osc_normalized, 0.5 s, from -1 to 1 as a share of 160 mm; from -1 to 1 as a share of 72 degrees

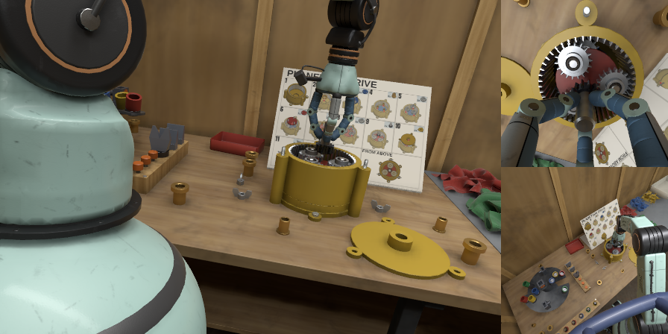R 424 -308 160, 0 1 -100, 100 -4 0, 14, tips 0 -14 147, 13 7 146, -13 9 147. Base. Camera -334 -211 342, 93 7 -35, 12 -99 12

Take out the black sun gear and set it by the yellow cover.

[-0.620, -0.088, -0.021, 0.000, 0.000, 0.000, 1.00, 0.000, -0.001, -0.006, 0.000, 0.000, 0.000, 0.000, 0.000, 0.000, 0.000, 0.000, 0.000]
